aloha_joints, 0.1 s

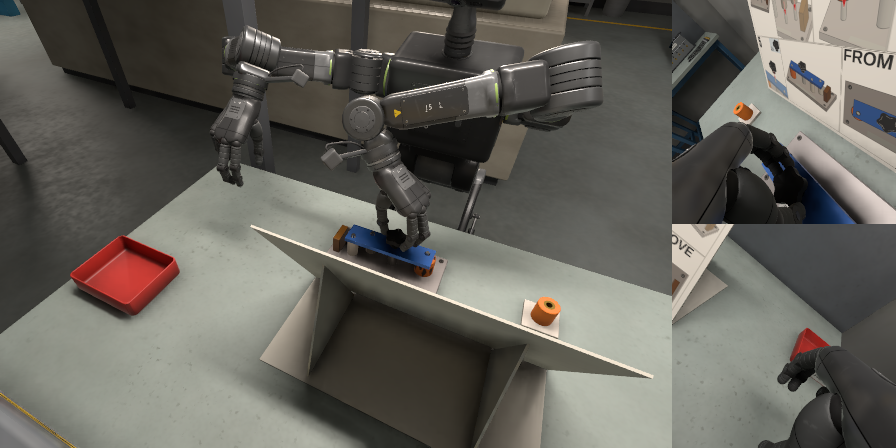R joints 112 64 -78 111 -103 84 -133, 519 -288 994, 0 0 -100, 100 1 0, 62, tips 15 8 124, 24 85 126, 6 85 125, -10 40 66, -21 39 60. L joints 130 1 -113 83 102 -105 143, 508 33 939, 0 0 -100, -30 -95 0, 35, tips 15 -21 124, 24 -71 125, 6 -71 125, -10 -43 56, -22 -42 51. Torso joints 177. Base. Camera 1004 149 1426, -66 -32 -68, -44 90 1
[2.265, 0.023, -1.974, 1.445, 1.779, -1.826, 2.498, 0.36, 0.015, -0.021, 0.124, 0.024, -0.071, 0.125, 0.006, -0.071, 0.125, -0.010, -0.043, 0.056, -0.022, -0.042, 0.051, 1.962, 1.112, -1.364, 1.941, -1.805, 1.469, -2.328, 0.65, 0.015, 0.008, 0.124, 0.024, 0.085, 0.126, 0.006, 0.085, 0.125, -0.010, 0.040, 0.066, -0.021, 0.039, 0.060, 0.177, 0.000, 0.000, 0.000]

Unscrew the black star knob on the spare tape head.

[2.291, 0.160, -1.935, 1.697, 1.552, -1.632, 2.166, 0.47, 0.015, -0.016, 0.124, 0.024, -0.077, 0.125, 0.006, -0.077, 0.125, -0.010, -0.042, 0.059, -0.022, -0.041, 0.053, 1.958, 1.111, -1.366, 1.938, -1.808, 1.465, -2.329, 0.65, 0.015, 0.008, 0.124, 0.024, 0.085, 0.126, 0.006, 0.085, 0.125, -0.010, 0.040, 0.066, -0.021, 0.039, 0.060, 0.177, 0.000, 0.000, 0.000]
